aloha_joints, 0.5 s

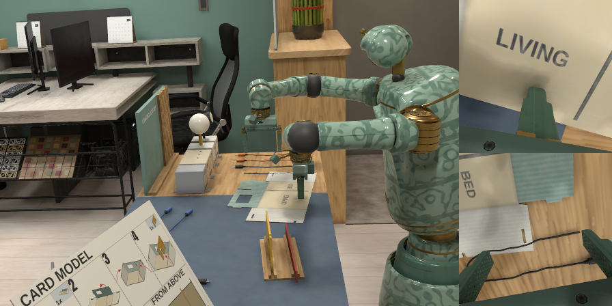R joints 107 37 -86 91 -128 118 106, 573 -193 113, -1 -1 -100, 100 -2 -1, 110. L joints 109 14 -105 108 114 -89 119, 440 10 15, 1 -1 -100, -2 -100 1, 0. Torso joints 190. Base. Camera 439 1790 740, 12 -94 -30, -99 -11 -6
[1.901, 0.250, -1.834, 1.884, 1.995, -1.556, 2.072, 0.00, 1.872, 0.645, -1.501, 1.589, -2.240, 2.059, 1.844, 1.00, 0.190, 0.000, 0.000, 0.000]

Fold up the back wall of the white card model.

[1.943, 0.273, -1.814, 1.904, 2.052, -1.569, 2.063, 0.00, 1.847, 0.552, -1.501, 1.506, -2.246, 2.040, 1.864, 1.00, 0.190, 0.000, 0.000, 0.000]
